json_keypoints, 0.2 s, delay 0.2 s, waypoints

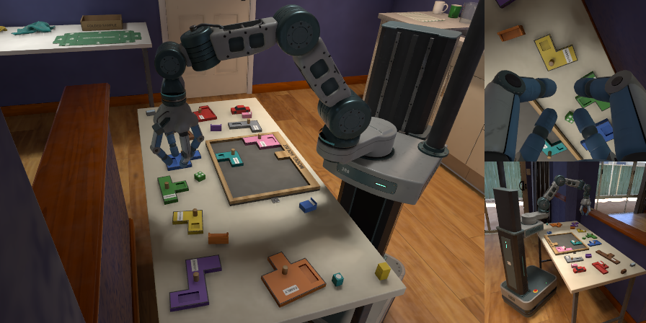R 545 -343 217, 0 0 -100, -34 -94 0, 36, tips 0 -28 157, 28 0 157, 0 28 157, -28 0 157. Base. Camera 1051 272 729, -65 -51 -56, -63 77 3
{"arm": {"points": [544.8, -342.1, 336.9, 554.3, -316.0, 216.8, 535.1, -369.1, 217.0], "thumb": [0.0, -27.7, 156.9], "index": [28.1, 0.0, 157.3], "middle": [0.0, 27.8, 157.1], "ring": [-28.1, 0.0, 157.1]}, "base": [0.0, 0.0, 0.000]}

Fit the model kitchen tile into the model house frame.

{"arm": {"points": [543.1, -343.5, 337.5, 552.8, -317.2, 217.5, 533.6, -370.5, 217.6], "thumb": [0.0, -27.8, 156.9], "index": [28.2, 0.0, 157.3], "middle": [0.0, 28.6, 157.0], "ring": [-28.5, 0.0, 157.0]}, "base": [2.7, 0.1, 0.066]}
